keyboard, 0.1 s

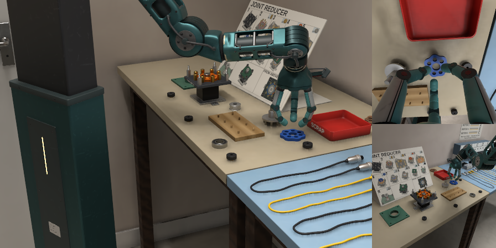R 274 579 1434, 1 100 0, -22 0 -98, 28, tips 0 -16 153, 22 13 153, -21 12 152. Base. Camera 1477, -1 38 93, 100 3 0

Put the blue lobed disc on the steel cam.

> f5
